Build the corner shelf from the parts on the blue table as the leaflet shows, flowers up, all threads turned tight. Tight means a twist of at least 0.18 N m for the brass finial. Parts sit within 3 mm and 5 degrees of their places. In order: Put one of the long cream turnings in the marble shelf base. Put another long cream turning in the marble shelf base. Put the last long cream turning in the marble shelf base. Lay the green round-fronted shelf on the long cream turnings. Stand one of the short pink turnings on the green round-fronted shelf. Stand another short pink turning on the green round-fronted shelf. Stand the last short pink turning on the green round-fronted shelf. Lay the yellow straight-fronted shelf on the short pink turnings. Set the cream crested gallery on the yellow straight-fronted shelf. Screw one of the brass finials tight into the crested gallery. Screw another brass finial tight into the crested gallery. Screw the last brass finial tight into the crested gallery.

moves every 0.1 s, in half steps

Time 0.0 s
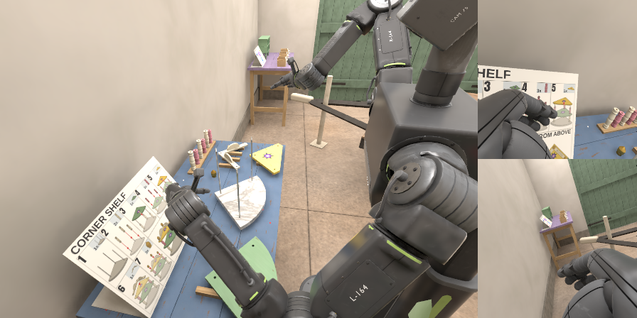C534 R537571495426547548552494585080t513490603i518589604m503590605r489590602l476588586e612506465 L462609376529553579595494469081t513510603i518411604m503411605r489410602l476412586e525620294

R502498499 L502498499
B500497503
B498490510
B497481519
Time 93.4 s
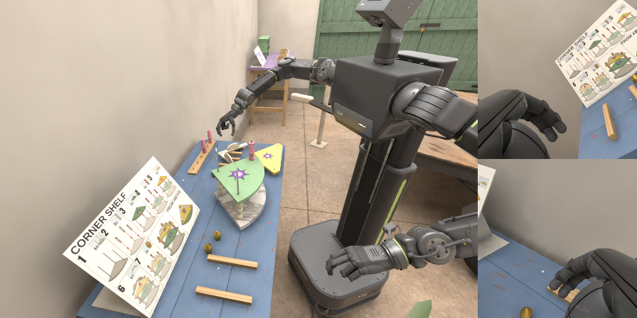C534 R478632503498587450400499504042t512512605i520567606m505567605r492533555l482533550e560573567 L555639331450586497586550505036t513485604i520437605m505437605r491466556l482467550e667586336

R422552599498550501500
R422554599499550503500
R423554597499550503500
R423554597499550503500
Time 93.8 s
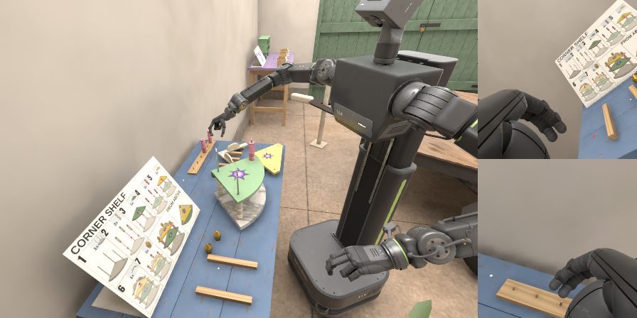C534 R464641519483586451405500532042t512512605i520567606m505567605r492533555l482533550e558580565 L555639331450586497586550505036t513485604i520437605m505437605r491466556l482467550e667586336

R422552595498550501500
R423550592498548501500e463558458
R429548584498546501500
R442538568501538502500
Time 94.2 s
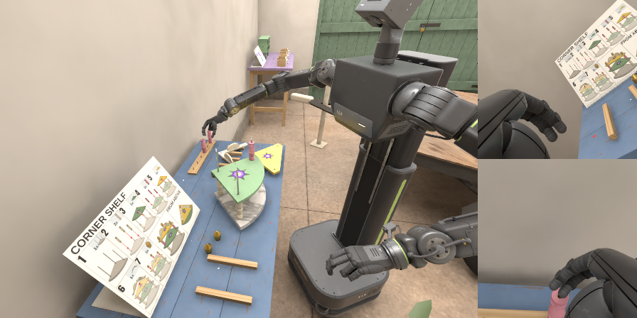C534 R450650536471585456417501556042t512512605i520567606m505567605r492533555l482533550e552590558 L555639331450586497586550505036t513485604i520437605m505437605r491466556l482467550e667586336

R459528549501528502500
R476516528
R490508512501508502500
hold
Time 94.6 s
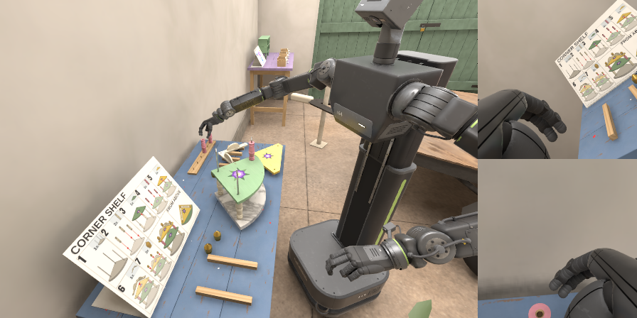C534 R444653542465585460425500566042t512512605i520567606m505567605r492533555l482533550e549594554 L555639331450586497586550505036t513485604i520437605m505437605r491466556l482467550e667586336

hold
hold
R499512498
R496524495500502500500
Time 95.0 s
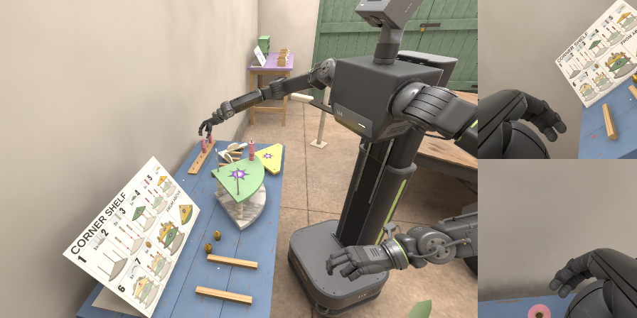C534 R444654542465585460425500566042t512512605i520567606m505567605r492533555l482533550e549595553 L555639331450586497586550505036t513485604i520437605m505437605r491466556l482467550e667586336

R495538491
R494544489
R495544491
R495538493502500499500
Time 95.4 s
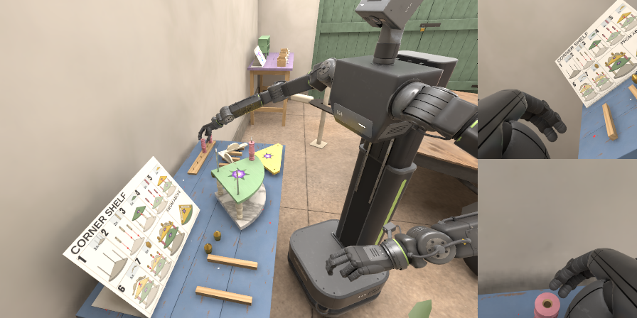C534 R443661541465585460426500567042t512512605i520567606m505567605r492533555l482533550e547599549 L555639331450586497586550505036t513485604i520437605m505437605r491466556l482467550e667586336

R498524494
hold
hold
Rt500503500i500497500m500497500
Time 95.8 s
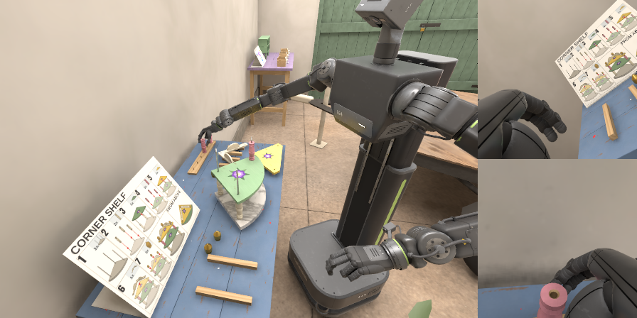C534 R442664540465585461426500567042t512512605i520566606m505567605r492533555l482533550e546601547 L555639331450586497586550505036t513485604i520437605m505437605r491466556l482467550e667586336

Rt500505500i500495500m500495500
Rt500505500i500495500m500495500
Rt500505500i500494500m500495500
Rt500505500i500494500m500495500
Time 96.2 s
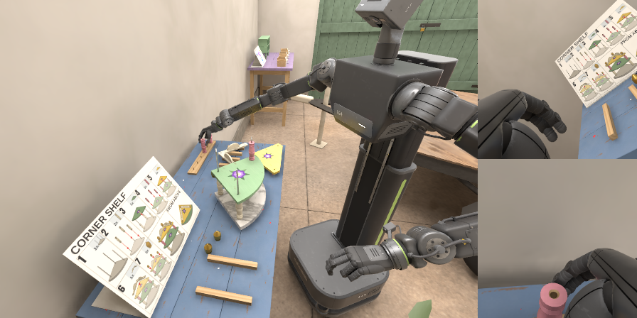C534 R442664540465585461426500567031t513517605i520560606m505561605r492533555l482533550e546601547 L555639331450586497586550505036t513485604i520437605m505437605r491466556l482467550e667586336

Rt500505500i500494500m500495500
Rt500505500i500494500m500495500
Rt500506500i500494500m500495500
Rt500506500i500494500m500495500
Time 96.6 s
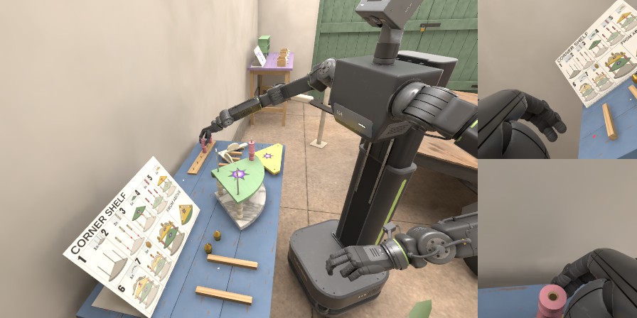C534 R442664540465585461426500567021t513521605i520554606m505556606r492533555l482533550e546601547 L555639331450586497586550505036t513485604i520437605m505437605r491466556l482467550e667586336

Rt500503499i500498499m500499499
Rt501507498i499496499m500498499r500501499l500500499
Rt501510497i499496498m500497498r500500497l500500498
Ri499494499m500496499
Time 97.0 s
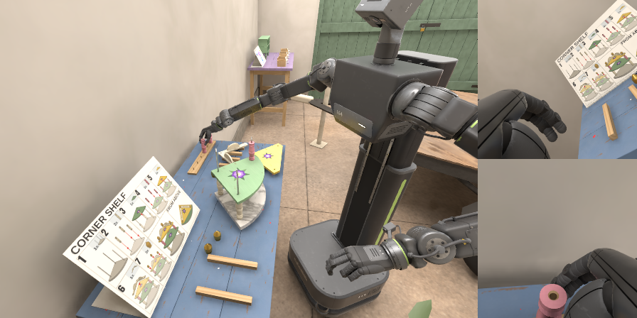C534 R442664540465585461426500567019t513523605i520554606m506555605r492534554l482533549e546601547 L555639331450586497586550505036t513485604i520437605m505437605r491466556l482467550e667586336

Ri499494498l501500498
Rr500500498l501501498
hold
Rr500500498l500500498
hold
Rr499501498l500500498
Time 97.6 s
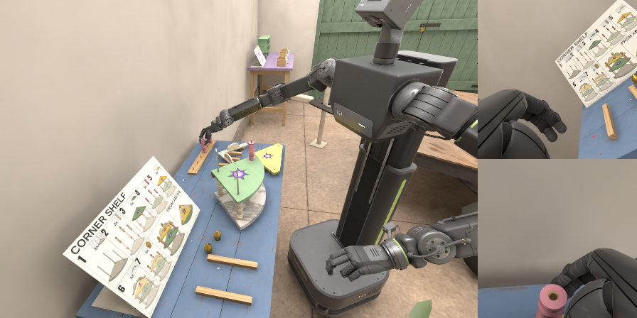C534 R442664540465585461426500567019t513522605i520554606m506555605r492533551l482533546e546601547 L555639331450586497586550505036t513485604i520437605m505437605r491466556l482467550e667586336

R500488500
R501470502
R502442495
R506416481500496500500
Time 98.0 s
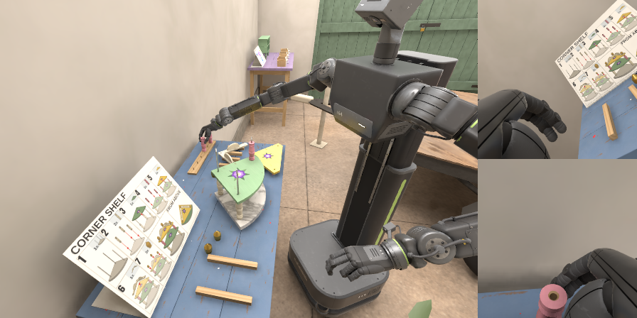C534 R442660540465585461426500567019t513522605i520554606m506555605r491534549l482534544e546599549 L555639331450586497586550505036t513485604i520437605m505437605r491466556l482467550e667586336

R511404455500488500500r500501499l500501499
R517406425500478500500
R521412401498470501500e505460524
R522416387498466501500
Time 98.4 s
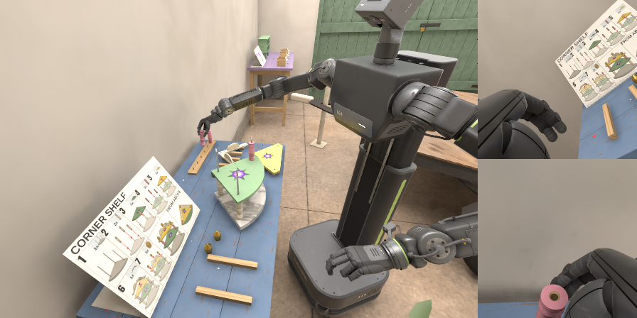C534 R444645529468585458420499559019t513522605i520553606m506555605r491535548l482535544e548592554 L555639331450586497586550505036t513485604i520437605m505437605r491466556l482467550e667586336

R524418385498466501500
R525420384499464498500
R525420382499464498500
R525418382499464498500
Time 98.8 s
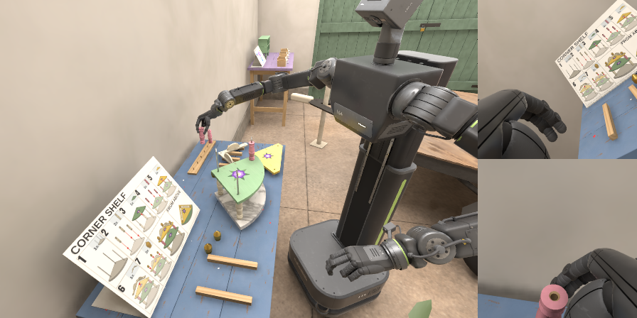C534 R448631510477585453409499542019t513522605i520553606m506555605r492535548l482535544e547588555 L555639331450586497586550505036t513485604i520437605m505437605r491466556l482467550e667586336

R524418380498464501500
R525418382498464501500
R523418383498464501500
R523418383499466498500
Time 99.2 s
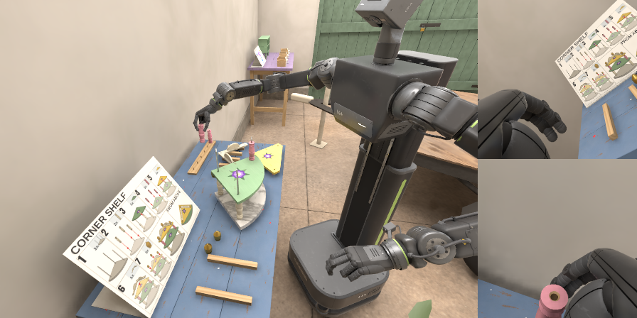C534 R452617490487585449403499523019t513522605i520553606m506555605r492535548l482535544e542588551 L555639331450586497586550505036t513485604i520437605m505437605r491466556l482467550e667586336

R523418383499466498500e453490453
R523418383500466500500
R524420385500466500500
R525420384498466501500
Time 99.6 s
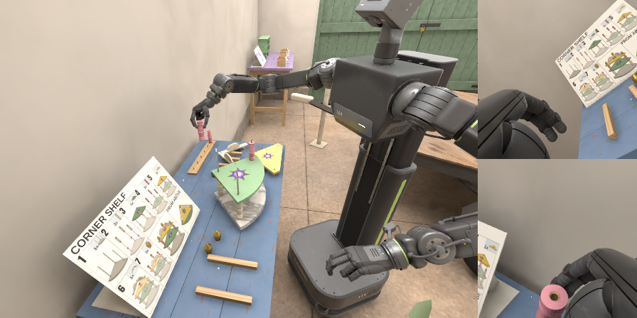C534 R455605472497585448400500506019t513522605i520553606m506555605r492535548l482535544e534586542 L555639331450586497586550505036t513485604i520437605m505437605r491466556l482467550e667586336

R529422383498464501500
R531426382498464501500
R537434380500464500500
R544442377500464500500
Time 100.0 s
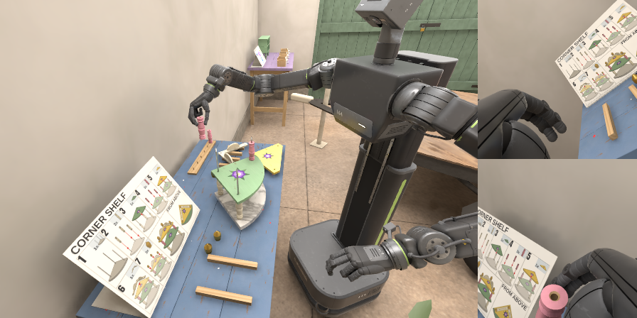C534 R461591449509585448402500483019t513522605i520553606m506555605r492535548l482535544e525584530 L555639331450586497586550505036t513485604i520437605m505437605r491466556l482467550e667586336

R553454378500462500500e465478423
R564466378498462501500e472472436
R575486385497462499500e479480442
R585506394499462498500e487498447
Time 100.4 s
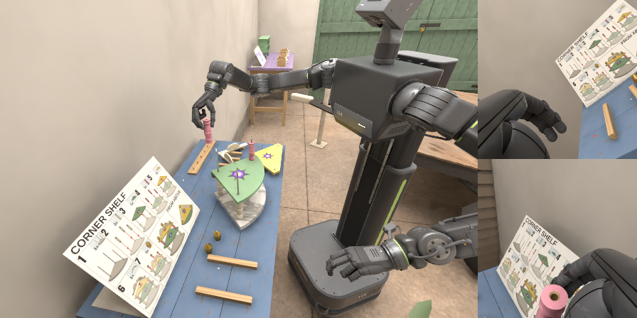C534 R469586430519585451407500464019t513522605i520553606m506555605r492535548l482535544e520580518 L555639331450586497586550505036t513485604i520437605m505437605r491466556l482467550e667586336

R590524403500464500500e492512450
R593532410498466501500e495520453
R582534423498472501500
R564526442499478498500
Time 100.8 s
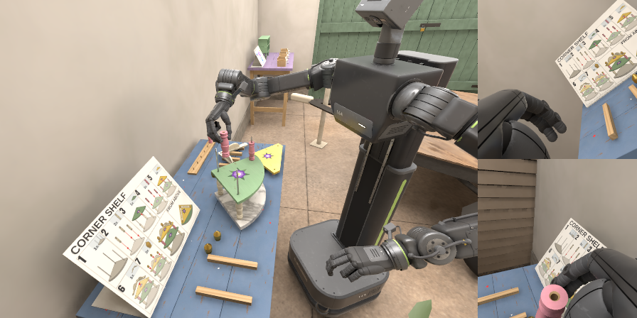C534 R486590412529585457417500444019t513522605i520553606m506555605r492535548l482535544e519582509 L556639331450586497586550505036t513485604i520437605m505437605r491466556l482467550e667586337

R543518465499486498500
R522508483
hold
hold
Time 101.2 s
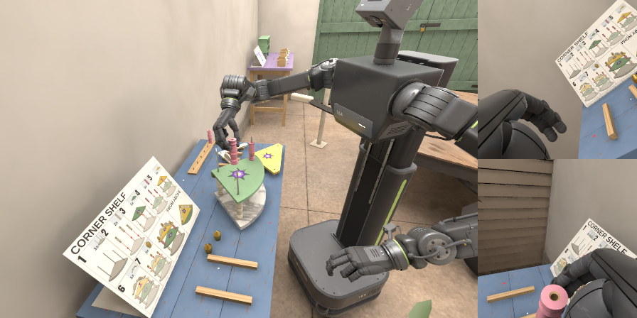C534 R491593407532585459421500439019t513522605i520553606m506555605r492535548l482535544e519584506 L555639331450586497586550505036t513485604i520437605m505437605r491466556l482467550e667586336

hold
R508508510503500503500
R512520515506500504500
R514528516508500505500
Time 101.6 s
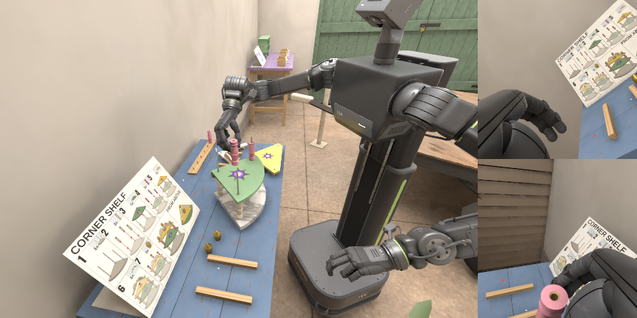C534 R492595408531586460421500439019t513522605i520553606m506555605r492535548l482535544e519584507 L555639331450586497586550505036t513485604i520437605m505437605r491466556l482467550e667586336

R511532513
R507530508t502509498m499496498
R504528505503500501500
R501526504
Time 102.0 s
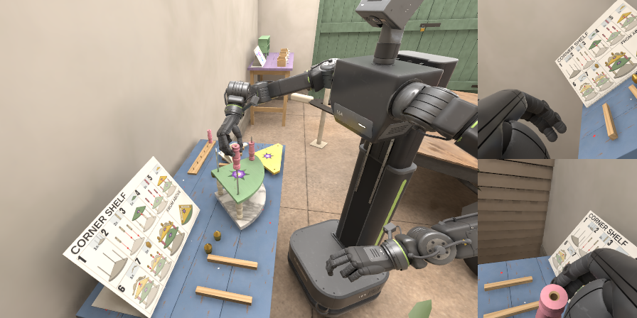C534 R493600409530588463421501439019t513522605i520554606m505554605r492535548l482535544e520586509 L555639331450586497586550505036t513485604i520437605m505437605r491466556l482467550e667586336

R501524504
R501516504
hold
hold
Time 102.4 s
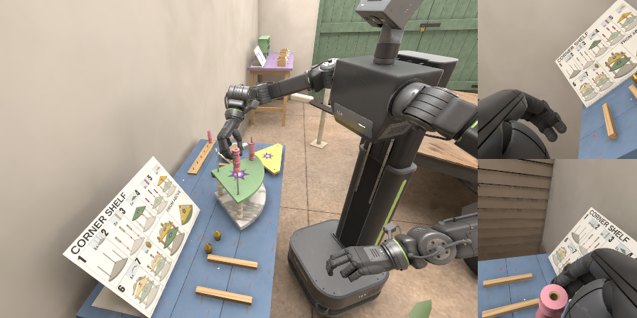C534 R493603409530588463421501439019t513522605i520554606m505554604r492535548l482535544e520588509 L555639331450586497586550505036t513485604i520437605m505437605r491466556l482467550e667586336

hold
R503518501
R501538502t501509498m501498500
R501570502
R501594502
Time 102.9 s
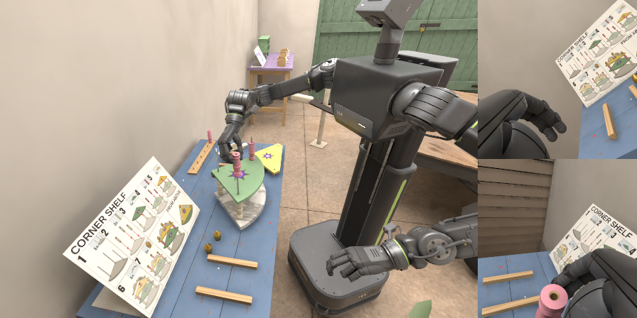C534 R493608409530588463421501439019t513522605i520554606m505554605r492535548l482535544e521591509 L556639331450586497586550505036t513485604i520437605m505437605r491466556l482467550e667586336

R501604504
R501600504e519540506
R503580503e514530503
R503554501t500507499i499495499
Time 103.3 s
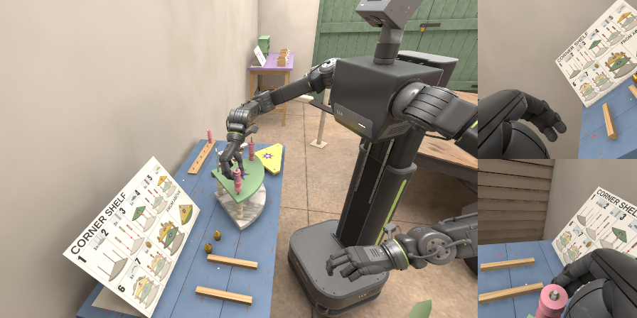C534 R493625409530588463421501439019t513522605i520554606m506554605r492535548l482535544e525598510 L555639331450586497586550505036t513485604i520437605m505437605r491466556l482467550e667586336

R503530501t500502500i500498500m500499500
Rt500499500i500501500m500501500
Rt501499500i500502500m500502500
Rt501498500i500502500m500502500
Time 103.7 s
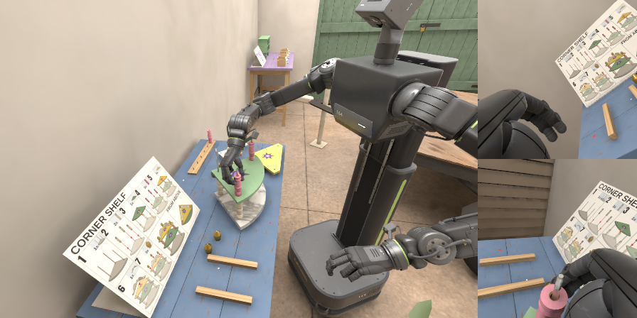C534 R493629409530588463421501439022t513520605i520555606m506556605r492535548l482535544e525599510 L556639331450586497586550505036t513485604i520437605m505437605r491466556l482467550e667586336

Rt500498500i500503500m500503500
Rt500495500i500507500m500506500r500500501l500500501
Rt500491500i500511500m500510500r500498503l500498502
Rt500493500l501498503
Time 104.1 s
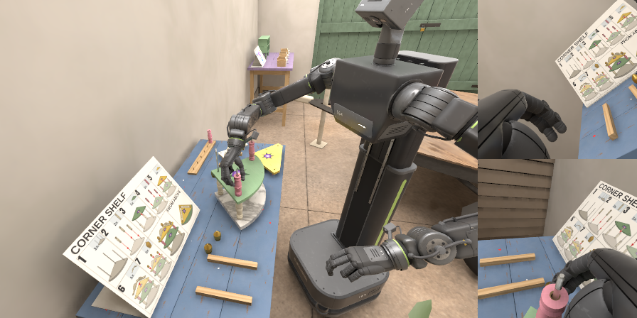C534 R493629409530588463421501439037t513514605i520564606m506563605r492534550l482534545e525599510 L556639331450586497586550505036t513485604i520437605m505437605r491466556l482467550e667586336

Rr500499505l500499502
Rl500500502
hold
Rr500500502l500500501
Rl500500501
Rl500500501
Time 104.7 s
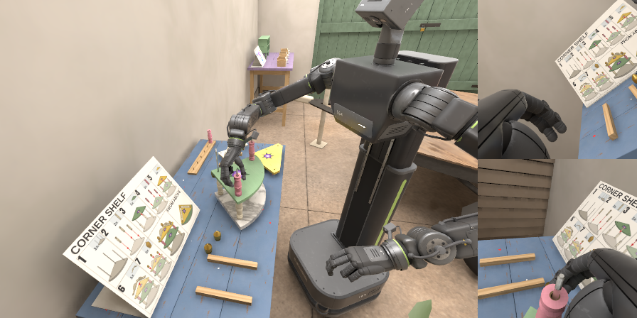C534 R493629409530588463421501439042t513512605i520567606m506567605r492533555l482533548e525599510 L556639331450586497586550505036t513485604i520437605m505437605r491466556l482467550e667586336

Rl501500501
Rl501500502
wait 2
R495482510
R488464519
R474438533500502500500
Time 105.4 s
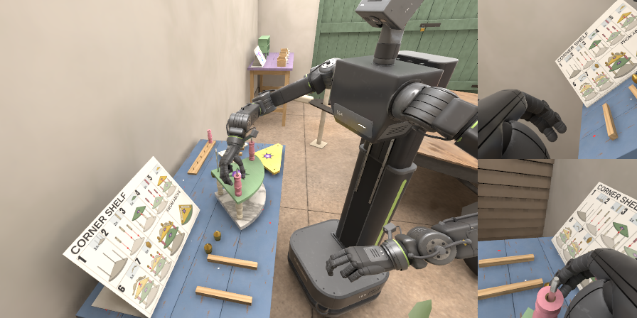C534 R492627410530588463421501439042t513512605i520567606m506567605r492533555l482533550e525598511 L555639331450586497586550505036t513485604i520437605m505437605r491466556l482467550e667586336

R459426545500506500500
R432434559498514501500
R412454569498524501500
R396474577498532501500
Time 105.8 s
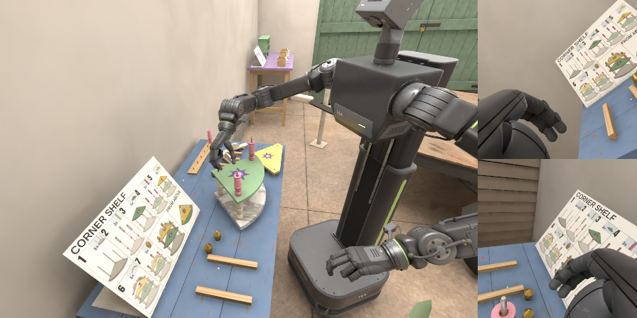C534 R482616419527588460417501445042t513512605i520567606m506567605r492533555l482533550e524593516 L556639331450586497586550505036t513485604i520437605m505437605r491466556l482467550e667586336

R391486579498536501500
R389490581498538501500e499480520
R395494586498538501500
R403500595499540503500
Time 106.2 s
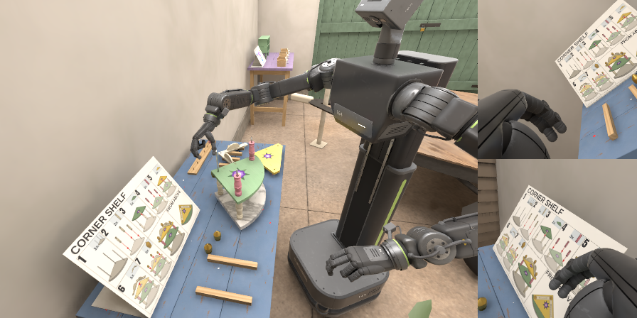C534 R463614432518587455407500463042t513512605i520567606m506567605r492533555l482533550e523590519 L555639331450586497586550505036t513485604i520437605m505437605r491466556l482467550e667586336

R413508605499542503500
R429514614499544503500
R443520623498544501500
R460526628498544501500
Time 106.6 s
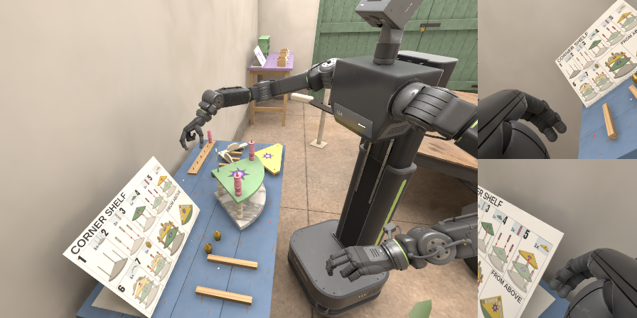C534 R450616450506587451401500488042t513512605i520567606m506567605r492533555l482533550e526589526 L555639331450586497586550505036t513485604i520437605m505437605r491466556l482467550e667586336

R472530632499542503500e533502567
R485536631499540503500e539500571
R493538632499540503500
R502540632500538500500
